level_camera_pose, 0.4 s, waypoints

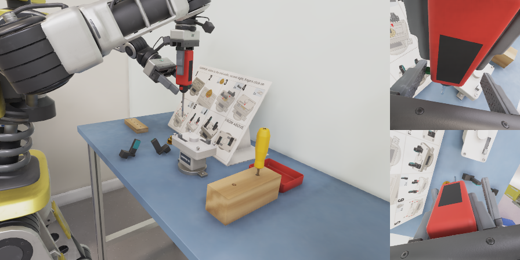R -28 123 873, 0 100 0, -42 0 -91, 42. L -32 177 863, 77 53 -35, -42 0 -91, 84. Base. Camera 1256, 2 35 94, 100 -6 0
R493531468500600500458500409042 L492544466577553465458500409084 B500500500

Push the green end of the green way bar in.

R493531468500600500458500409032 L491544465577553465458500409084
